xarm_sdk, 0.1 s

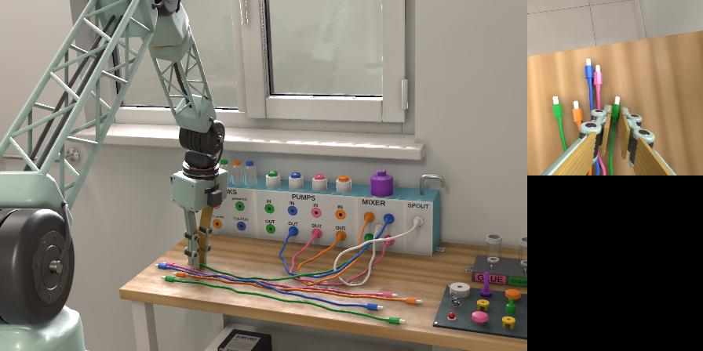R 910 224 30, 5 16 -99, 96 -29 0, 13. Camera -576 -621 761, 88 38 -29, 38 -92 -6
arm.set_servo_cartesian([910.3, 224.1, 29.6, 179.8, -9.8, 72.9])
arm.set_gripper_position(63)

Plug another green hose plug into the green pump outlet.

arm.set_servo_cartesian([914.1, 221.4, 64.4, 180.0, -9.8, 71.3])
arm.set_gripper_position(2)
